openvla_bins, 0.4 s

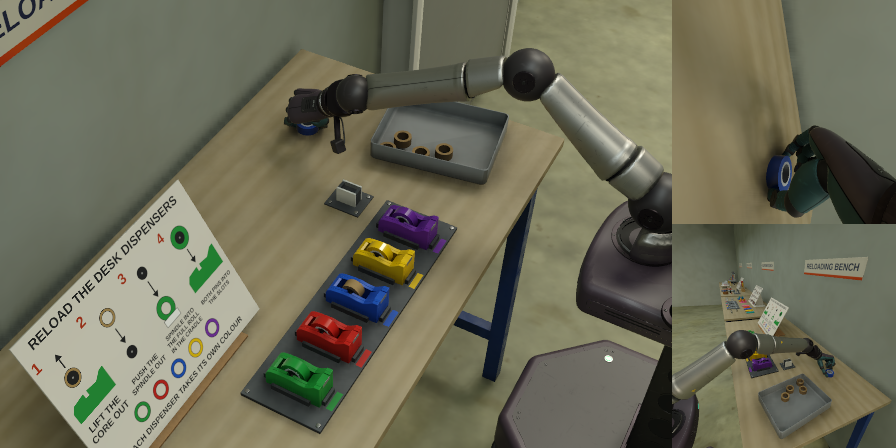R -64 -221 2210, 5 16 99, -100 -7 7, 28, tips 15 17 124, 15 75 125, 6 44 67, -10 40 60, -21 39 54. Base. Camera 1440, 0 -70 -72

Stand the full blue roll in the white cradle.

133 117 101 108 127 137 35 128 128 128 128 128 128 128 128 127 128 129 127 128 129 127 128 128 128
